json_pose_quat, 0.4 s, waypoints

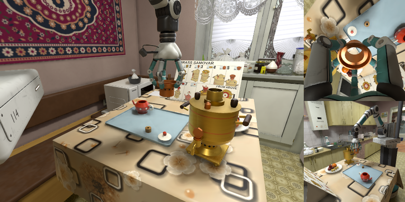R 572 157 1004, -1 0 -100, 85 53 0, 76, tips 0 -45 146, 43 -14 146, 27 37 146, -27 38 146, -44 -14 146. Base. Camera 249 -301 1135, 45 82 -35, 87 -49 -3
{"arm": {"position": [0.572, 0.157, 1.004], "rotation": [0.003, -0.486, -0.874, 0.001], "gripper": 0.076, "thumb": [0.000, -0.045, 0.146], "index": [0.043, -0.014, 0.146], "middle": [0.027, 0.037, 0.146], "ring": [-0.027, 0.038, 0.146], "little": [-0.044, -0.014, 0.146]}, "base": [0.000, 0.000, 0.000]}

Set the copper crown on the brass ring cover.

{"arm": {"position": [0.608, 0.079, 1.064], "rotation": [0.003, -0.485, -0.875, 0.001], "gripper": 0.061, "thumb": [0.000, -0.023, 0.139], "index": [0.015, -0.005, 0.135], "middle": [0.008, 0.013, 0.135], "ring": [-0.010, 0.011, 0.135], "little": [-0.014, -0.005, 0.135]}, "base": [0.000, -0.001, 0.000]}
